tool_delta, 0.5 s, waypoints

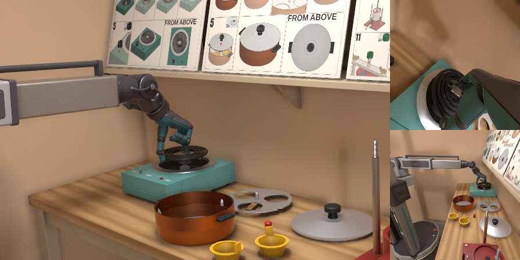R -87 417 1598, -1 100 -4, 74 4 67, 45, tips 15 2 122, 16 91 122, 7 32 70, -8 28 64, -17 31 56. Base. Camera 520, -2 22 98, 100 8 0

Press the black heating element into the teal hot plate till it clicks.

R500501504499500500485t503525498i500478501m500500500r500500498l500500501 B500500500
